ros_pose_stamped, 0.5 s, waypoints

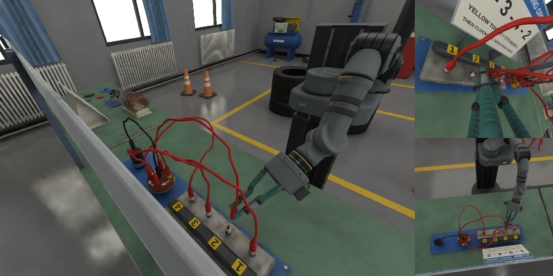R 679 44 145, 72 -36 -59, 52 -28 81, 19. Base. Camera 938 231 619, -55 -61 -57, -71 70 -7
pose: {position: {x: 0.6791, y: 0.0443, z: 0.1452}, orientation: {x: 0.763, y: 0.460, z: 0.242, w: 0.385}}
gripper: {position: 0.0194}
base: {forward: 0.0000, left: 0.0000, turn_left: 0.000}

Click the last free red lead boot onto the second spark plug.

pose: {position: {x: 0.6933, y: 0.0359, z: 0.1252}, orientation: {x: 0.759, y: 0.460, z: 0.245, w: 0.389}}
gripper: {position: 0.0000}
base: {forward: 0.0000, left: 0.0002, turn_left: 0.000}
